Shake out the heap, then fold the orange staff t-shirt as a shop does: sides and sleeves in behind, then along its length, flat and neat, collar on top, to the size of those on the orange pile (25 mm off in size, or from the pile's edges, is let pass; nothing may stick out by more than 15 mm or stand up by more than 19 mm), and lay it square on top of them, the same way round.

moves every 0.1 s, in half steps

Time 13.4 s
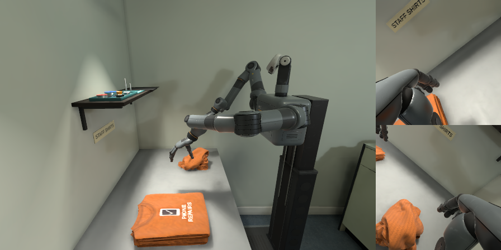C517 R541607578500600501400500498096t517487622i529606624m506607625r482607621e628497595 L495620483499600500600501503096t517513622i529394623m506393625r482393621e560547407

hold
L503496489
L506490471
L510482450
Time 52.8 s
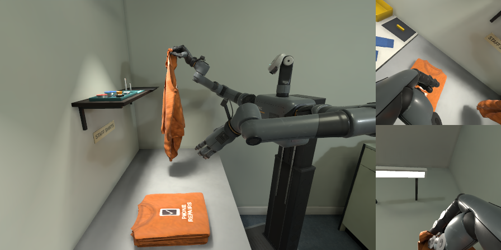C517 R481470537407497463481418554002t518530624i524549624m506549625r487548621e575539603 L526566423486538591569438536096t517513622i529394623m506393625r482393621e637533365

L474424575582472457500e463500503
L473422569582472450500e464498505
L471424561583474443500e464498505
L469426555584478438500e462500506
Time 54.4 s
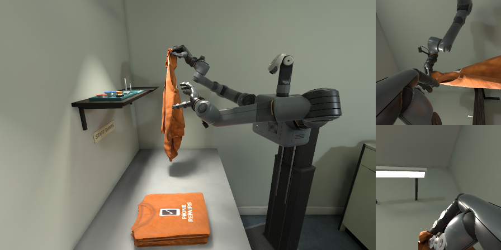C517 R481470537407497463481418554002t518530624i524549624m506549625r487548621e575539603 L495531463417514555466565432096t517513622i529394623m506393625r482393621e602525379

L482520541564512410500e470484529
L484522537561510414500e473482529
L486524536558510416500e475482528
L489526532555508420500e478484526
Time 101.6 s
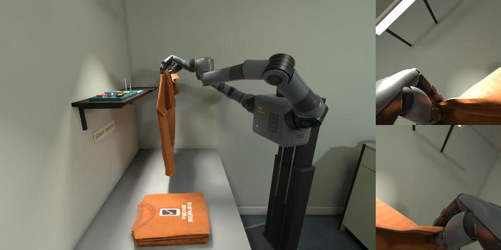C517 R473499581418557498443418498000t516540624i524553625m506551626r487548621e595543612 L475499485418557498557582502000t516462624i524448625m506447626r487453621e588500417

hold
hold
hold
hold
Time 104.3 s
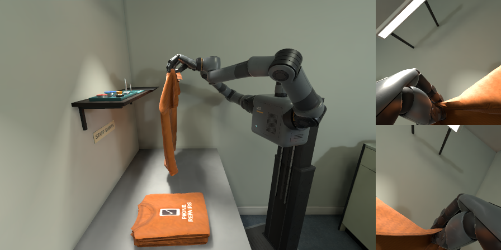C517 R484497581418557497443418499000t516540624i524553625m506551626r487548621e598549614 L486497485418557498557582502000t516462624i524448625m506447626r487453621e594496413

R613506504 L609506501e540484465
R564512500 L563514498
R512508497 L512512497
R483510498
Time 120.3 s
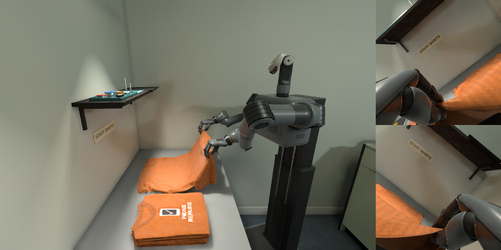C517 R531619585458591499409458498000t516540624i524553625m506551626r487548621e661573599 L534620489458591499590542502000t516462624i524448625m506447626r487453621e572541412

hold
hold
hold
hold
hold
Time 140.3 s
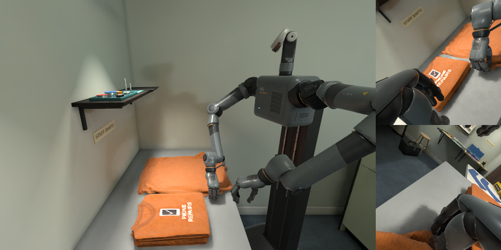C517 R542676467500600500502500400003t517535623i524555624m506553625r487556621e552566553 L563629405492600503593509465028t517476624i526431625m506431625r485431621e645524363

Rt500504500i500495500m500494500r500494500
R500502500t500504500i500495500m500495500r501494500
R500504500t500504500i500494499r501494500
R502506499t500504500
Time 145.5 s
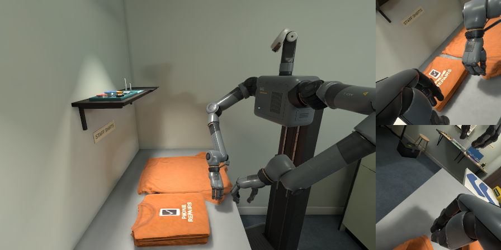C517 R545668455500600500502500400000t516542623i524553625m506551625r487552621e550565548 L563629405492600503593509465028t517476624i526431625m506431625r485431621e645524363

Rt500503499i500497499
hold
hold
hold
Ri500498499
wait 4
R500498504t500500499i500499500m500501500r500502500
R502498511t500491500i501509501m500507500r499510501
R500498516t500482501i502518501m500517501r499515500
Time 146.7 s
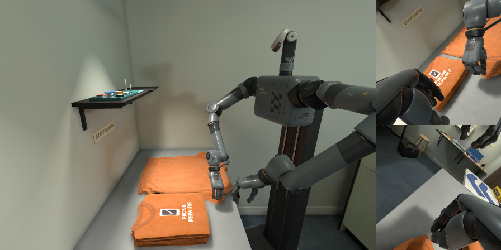C517 R545668456500600500502500400000t516541623i524554625m506552625r487554621e550565549 L563629404492600503593509465028t517476624i526431625m506431625r485431621e645524363

R500498521t500480501i502520500m500520500r499516500
R500498521500498500500t500484500m500514499
R500498521m500509499r499509500
R499500519m500504500
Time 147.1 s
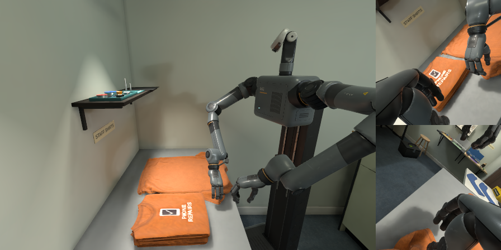C517 R545668460500600500503500400036t516521623i526574625m506572624r485570621e550564553 L563629405492600503593509465028t517476624i526431625m506431625r485431621e645524363

R502502515
R500506516t501500500i500499499
R499510514
R498514513
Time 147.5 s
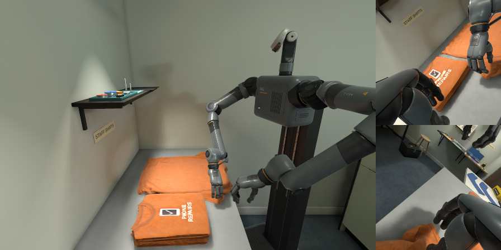C517 R545669463500600500503500400037t517520623i526573624m506574625r485574621e551564555 L563629405492600503593509465028t517476624i526431625m506431625r485431621e645524363

R500518507
R501518502
R500518500
R500518500
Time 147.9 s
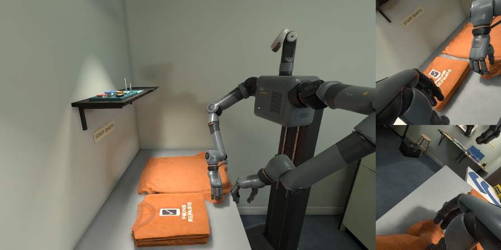C517 R545673464500600500503500400037t517520623i526573624m506574625r485574621e552566554 L563629405492600503593509465028t517476624i526431625m506431625r485431621e645524363

R500516500
R500512500
R500508500
R500506500
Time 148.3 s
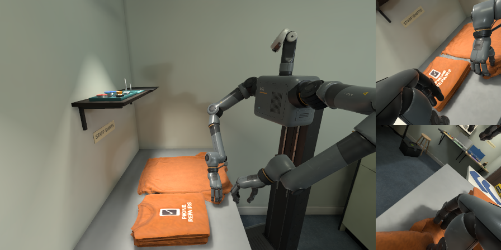C517 R545675464500600500503500400037t517520623i526573624m506574625r485574621e553567553 L563629405492600503593509465028t517476624i526431625m506431625r485431621e645524363

hold
hold
Ri500500501
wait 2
Rt500500501
hold
Rt499500501
hold
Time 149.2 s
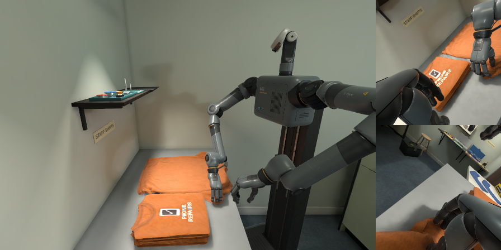C517 R545676464500600500503500400037t516520624i526573625m506574625r485574621e553568553 L563629405492600503593509465028t517476624i526431625m506431625r485431621e645524363

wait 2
R500502500t500500499
R500504500
R500504500
R498504501
R498504501
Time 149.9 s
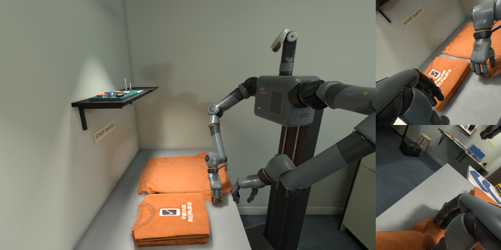C517 R545676464500600500503500400037t517520623i526573625m506574625r485574621e553568553 L563629405491600503593509465028t517476624i526431625m506431625r485431621e645524363

hold
R500504500
R500506500
Ri500501499
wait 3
Rt500502500i500499500m500497500r500496500
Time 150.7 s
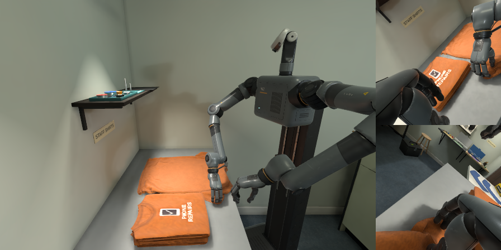C517 R545676464500600500503500400038t517520623i526574624m506574625r485574621e553568552 L563629405491600503593509465028t517476624i526431625m506431625r485431621e645524363

Rt500504500i500497500m500495500r501494500
hold
Rt500504500i500497500m500495500r501494500
Rt500504500i500497501m500495500r501494500
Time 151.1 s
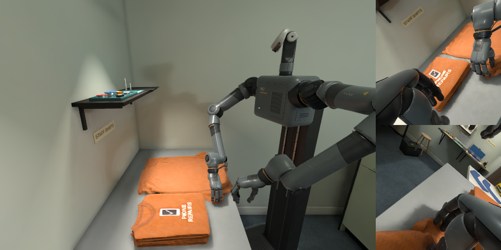C517 R545676464500600500503500400032t517521623i526571624m506568625r486567621e553568552 L563629405491600503593509465028t517476624i526431625m506431625r485431621e645524363

R500504500t500504500m500495500r501494500
Rt500505500i500496500m500495500r501494499
Rt500505500i499494500m500495500r501494499
Rt500505500i499494500m500495500r501494500
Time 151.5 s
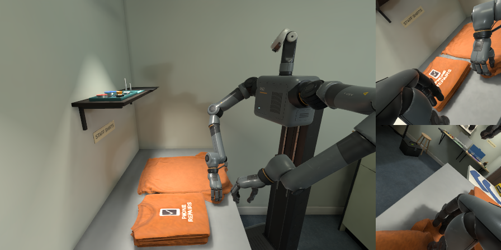C517 R545676464500600500503500400023t516524624i525566625m506561625r486559621e553568552 L563629405491600503593509465028t517476624i526431625m506431625r485431621e645524363

Rt500506500i500495500m500495500
Rt500506500i499494500m500495500r500495500
Rt501507500i499494500m500495500r501494500
Rt501507500i499494500m500495500
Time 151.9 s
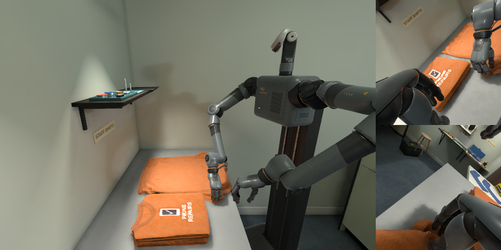C517 R545676464500600500503500400013t516528624i525559625m506555625r487553621e553568553 L563629405491600503593509465028t517476624i526431625m506431625r485431621e645524363

Rt501508500i499493500m500495500r500495500
Rt500508500i499493500m500495500r500496500
Rt500503499i499493499m500494500
Rt501506499m500499500
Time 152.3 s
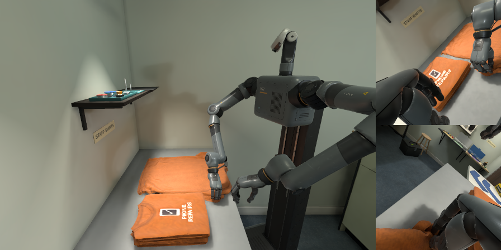C517 R545676464500600500503500400002t516532624i524551625m506549625r487548621e553568553 L563629405491600503593509465028t517476624i526431625m506431625r485431621e645524363

R500504500t502516495i499492497m500497498
R500504500t503526491i499488495m500495496
Rt504531487i499485493m500493496
hold
R500504500
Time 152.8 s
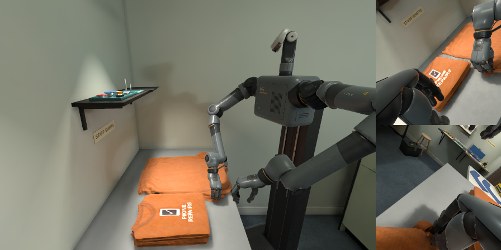C517 R545676465500600500503500400000t516537624i524550625m506550624r487548621e553568553 L563629405491600503593509465028t517476624i526431625m506431625r485431621e645524363

R500506500m500492496
Ri499484493
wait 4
R500504500
hold
hold
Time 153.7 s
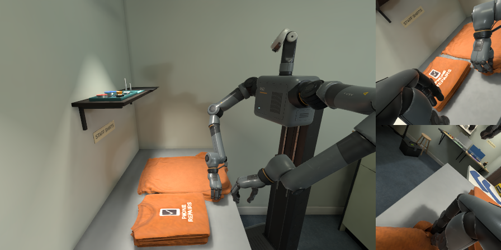C517 R545676465500600500503500400000t516537624i524550625m506550624r487548621e553568553 L563629405491600503593509465028t517476624i526431625m506431625r485431621e645524363

R500494500
R499480503
R499466505
R501458509
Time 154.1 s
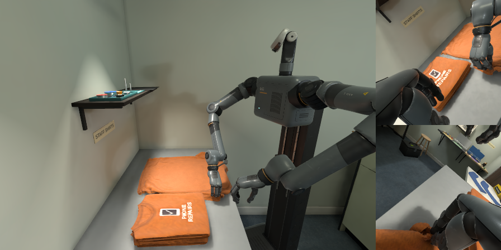C517 R545671465500600500503500400000t516537623i524550625m506550625r487548621e552566555 L563629404492600503593509465028t517476624i526431625m506431625r485431621e645524363

R501456513498502501500
R500454516496502500500
R500456521495500499500
R499456522493500500500
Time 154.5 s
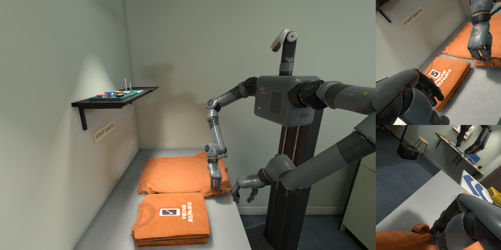C517 R545661469500600497502497400000t516537623i524550625m506550625r487548621e551560563 L563629405492600503593509465028t517476624i526431625m506431625r485431621e645524363

R499460526493500500500
R499462531495500499500
R497464532493500500500
R498468533493500500500
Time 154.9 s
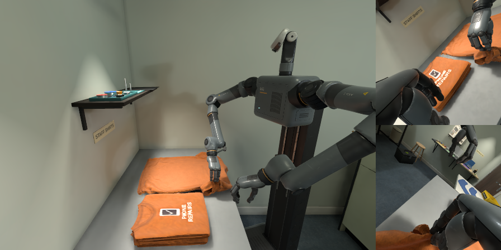C517 R545653475500600491502491400000t516537623i524550625m506550625r487548621e552555573 L563629405492600503593509465028t517476624i526431625m506431625r485431621e645524363

R499472535493500500500
R499474535493498500500
R500476539493498500500
R498476540493500500500
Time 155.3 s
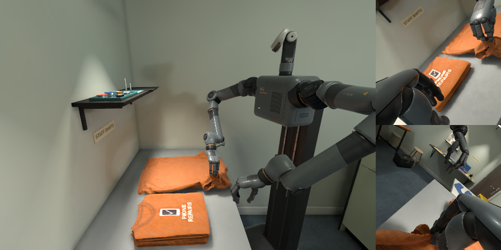C517 R544647484500599486503486401000t516537623i524550625m506550625r487548621e555549581 L563629405492600503593509465028t517476624i526431625m506431625r485431621e645524363

R499478542494500497500
R498480545495500499500
R498482548493500500500
R499486549493500500500
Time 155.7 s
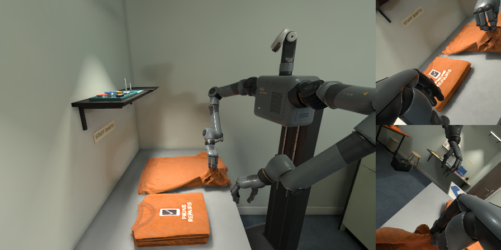C517 R544643493500598481503481402000t516537623i524550625m506550625r487548621e558542589 L563629405492600503593509465028t517476624i526431625m506431625r485431621e645524363

R498488548493500500500
R499492547493500500500
R499496547493500500500
R498500545493500500500
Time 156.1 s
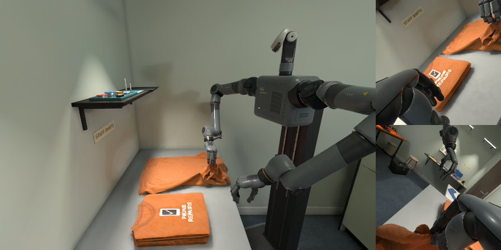C517 R544641504500597475503475403000t516537623i524550625m506550625r487548621e563537595 L563629405492600503593509465028t517476624i526431625m506431625r485431621e645524363

R497506546493500500500
R498512548495500499500
R498516548495500499500
R498518548493500500500
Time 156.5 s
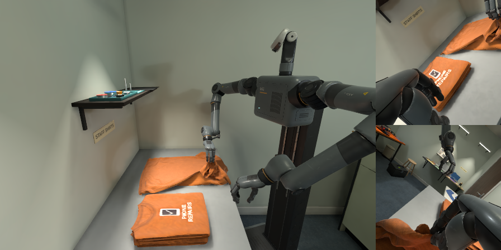C517 R543643514501596470502470405000t516538623i524550625m506550625r487548621e566535598 L563629405492600503593509465028t517476624i526431625m506431625r485431621e645524363

R498520545493500500500
R499522542493500500500
R498524540493500500500
R499526538493500500500
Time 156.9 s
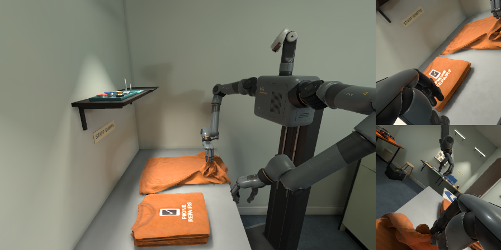C517 R543648523501594465502465406000t516538623i524550625m506550625r487548621e568537599 L563629405491600503593509465028t517476624i526431625m506431625r485431621e645524363

R498528533493500500500
R497532532493500500500
R498534529493500500500
R498532524493500500500
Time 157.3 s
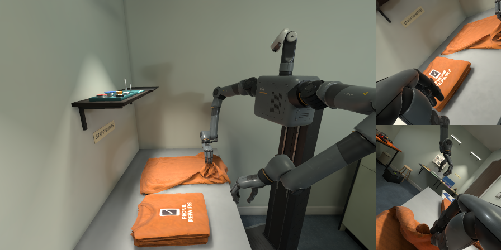C517 R543655529501591460503460409000t516538623i524550625m506550625r487548621e568543598 L563629405492600503593509465028t517476624i526431625m506431625r485431621e645524363

R499528519
R498520513498500501500
R500510507
hold
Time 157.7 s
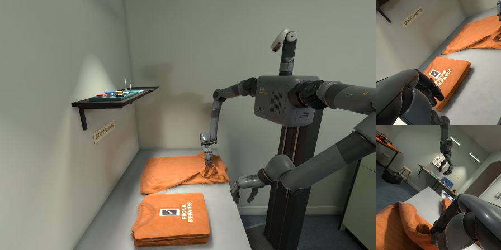C517 R543658532501591458503458409000t516538623i524550625m506550625r487548621e568547596 L563629405492600503593509465028t517476624i526431625m506431625r485431621e645524363

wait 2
R500500500
R500504504497502499500
R502508511
R500514516497500499500
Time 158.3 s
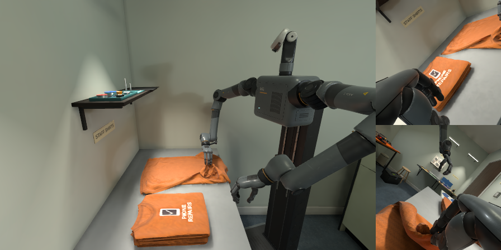C517 R543659533501590457502457410000t516538623i524550625m506550625r487548621e569547596 L563629405492600503593509465028t517476624i526431625m506431625r485431621e645524363

R500518521496500500500
R502520520496500500500
R500520516
R501522513497500499500
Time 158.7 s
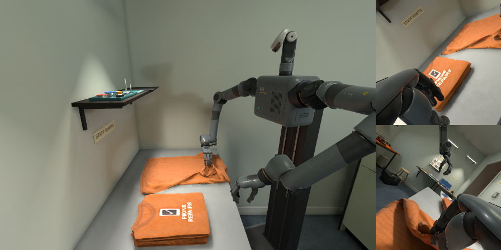C517 R543663537501589455502455411000t516538623i524550625m506550625r487548621e569552595 L563629405492600503593509465028t517476624i526431625m506431625r485431621e645524363

R503522512
R503522510e497518488
R501520509498500501500e496518486
R501516506
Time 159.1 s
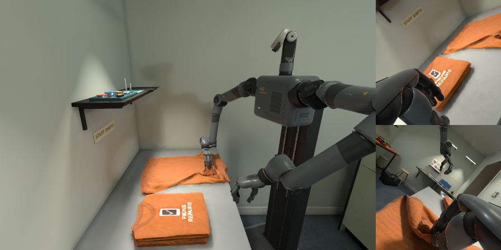C517 R543668539501588453502453412000t516538623i524550625m506550625r487548621e569556592 L563629405492600503593509465028t517476624i526431625m506431625r485431621e645524363

R502512503
R501506502
hold
hold
R500500500
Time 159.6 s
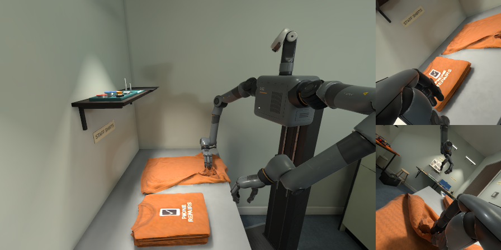C517 R543670540501588453502453412000t516538623i524550625m506550625r487548621e569558591 L563629405492600503593509465028t517476624i526431625m506431625r485431621e645524363

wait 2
R501504502502500499500
R499506503504500500500
R499508503507500500500
R501508502507500500500
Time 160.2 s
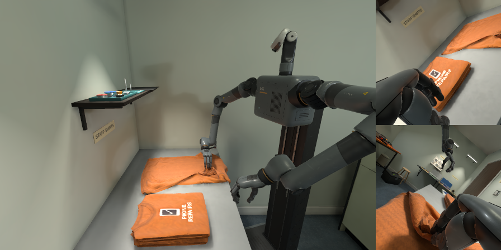C517 R543671540501590456502456410000t516538623i524550625m506550625r487548621e569558591 L563629405492600503593509465028t517476624i526431625m506431625r485431621e645524363

R500508504507500500500
R500506504
R501502502503500501500
hold
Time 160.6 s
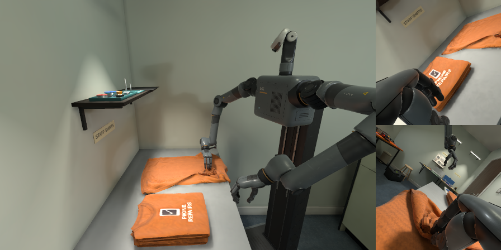C517 R543672541501591459502459409000t516538623i524550625m506550625r487548621e569557592 L563629405492600503593509465028t517476624i526431625m506431625r485431621e645524363

hold
R500500500
hold
Rt504521491i499490495m500496497r500503500
Rt502505497i500504499m500507499r499512500
Rt501491500i501516500m500516501r499516501
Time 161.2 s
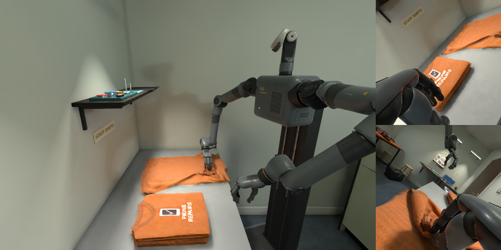C517 R543672541501591459502459409000t516539622i524553625m506554624r487554621e569557592 L563629405492600503593509465028t517476624i526431625m506431625r485431621e645524363

Rt501486501i501515501m500513500r499517500
Rt501485501i501516500m500513500r499510499
Rt500492501i501507500m500506500r499506499
Rt500498500i500502499m500503500r500502500
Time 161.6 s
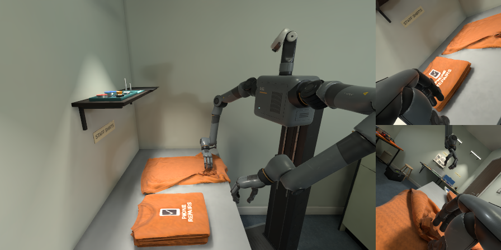C517 R543672541501591459502459409028t517524624i526569625m506568625r486568621e569557592 L563629405492600503593509465028t517476624i526431625m506431625r485431621e645524363

hold
Ri500499500
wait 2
R499500510
R498498517
R500496523
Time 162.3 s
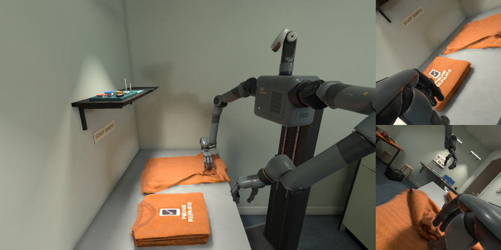C517 R543672543501591459502459409027t517525623i525568625m506568625r486568621e569557592 L563629405492600503593509465028t517476624i526431625m506431625r485431621e645524363

R500494528
R499490526502500499500
R499486522503498498500
R500482516506498499500
